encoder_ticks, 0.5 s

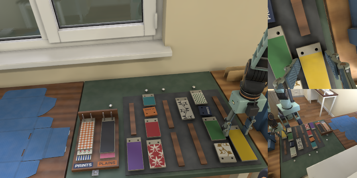R joints 34 32 -6 120 7 28 -25, 353 -260 34, 1 0 -100, -34 -94 0, 64. Torso joints 302. Camera -15 299 703, 73 -28 -62, -40 -91 -5
2437,2407,1983,3416,2129,2370,1760,64,302

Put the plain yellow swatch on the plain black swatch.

2437,2407,1983,3416,2129,2370,1760,46,302
